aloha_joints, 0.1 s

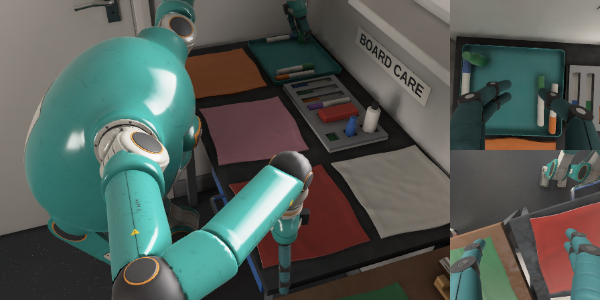R joints 88 102 -49 135 104 -86 -40, 370 -300 870, -1 0 -100, -13 99 0, 126, tips 0 -75 146, 12 74 147, -12 74 147. L joints 90 121 -66 106 -80 67 -55, 462 536 906, 28 10 -95, 37 -93 1, 44, tips 0 31 146, 12 -30 147, -12 -30 147. Torso joints 354. Base. Camera 306 -811 1622, -6 73 -68, 100 7 -1
[1.578, 2.104, -1.160, 1.857, -1.391, 1.173, -0.962, 0.35, 0.000, 0.031, 0.146, 0.012, -0.030, 0.147, -0.012, -0.030, 0.147, 1.529, 1.788, -0.861, 2.353, 1.817, -1.506, -0.691, 1.00, 0.000, -0.075, 0.146, 0.012, 0.074, 0.147, -0.012, 0.074, 0.147, 0.354, 0.000, 0.000, 0.000]

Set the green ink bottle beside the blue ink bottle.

[1.558, 2.108, -1.184, 1.749, -1.348, 1.153, -1.087, 0.35, 0.000, 0.031, 0.146, 0.012, -0.030, 0.147, -0.012, -0.030, 0.147, 1.528, 1.787, -0.861, 2.353, 1.816, -1.506, -0.691, 1.00, 0.000, -0.075, 0.146, 0.012, 0.074, 0.147, -0.012, 0.074, 0.147, 0.354, 0.000, 0.000, 0.000]
